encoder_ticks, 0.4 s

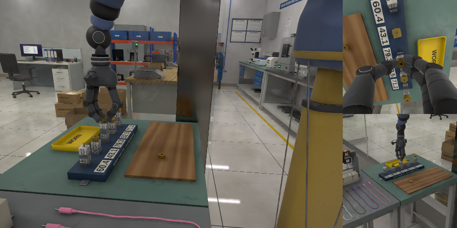R joints -31 109 -99 90 41 15 -146, -107 -982 129, 0 0 -100, -41 -91 0, 12, tips 0 -18 176, 15 17 177, -15 17 177. Torso joints 903. Base. Camera 629 -837 373, -94 12 -31, 12 99 3
1698,3290,925,3078,2510,2223,383,12,0,-18,176,15,17,177,-15,17,177,903,0,0,2048

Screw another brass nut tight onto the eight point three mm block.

1781,3295,882,3077,2473,2241,800,0,0,-7,171,15,7,174,-15,9,175,903,0,0,2048
